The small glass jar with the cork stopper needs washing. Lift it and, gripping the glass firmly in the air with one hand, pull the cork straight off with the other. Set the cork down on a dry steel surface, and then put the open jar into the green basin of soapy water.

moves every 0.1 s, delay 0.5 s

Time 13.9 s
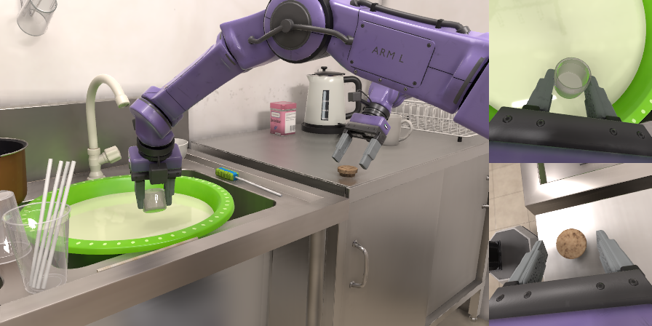C516 R567573517450577460438500579075e668506508 L454584465486591538594500534046e521496396

R510481508 L500539499
R507487506 L500528500
L500516500
hold
hold
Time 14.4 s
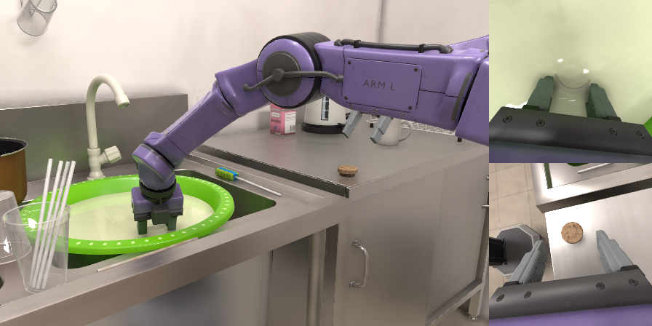C516 R574558523450577461438500579075e675500507 L454605465486591538594500534047e519511399

hold
hold
L500501500
L500503500
L500506500
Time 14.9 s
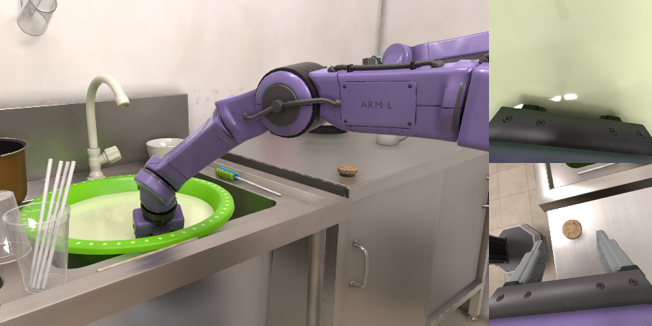C516 R577554525450577460438500579075e677499506 L454614465486591538594500534047e519521399

L500507500
L500508500
L500508500
L500508500
L500500499
